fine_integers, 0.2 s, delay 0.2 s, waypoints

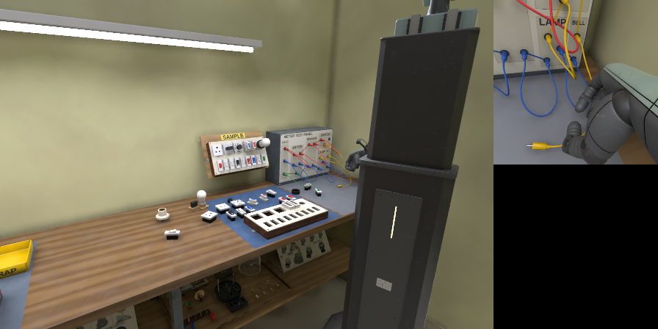R 500 377 92, -30 30 -90, 79 61 -6, 9, tips 22 36 128, 23 76 131, 8 53 89, -13 48 79. Base. Camera -1075 -130 551, 75 61 -26, 63 -77 0
49985,37716,9236,-12207,-24275,-1922,892,2222,3642,12841,2344,7631,13056,817,5256,8914,-1336,4833,7939,0,0,0

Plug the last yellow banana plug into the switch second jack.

46739,37172,4971,-9544,-25686,-2541,1021,2225,3633,12843,2334,7607,13054,815,5193,8903,-1335,4833,7951,-16,0,-6
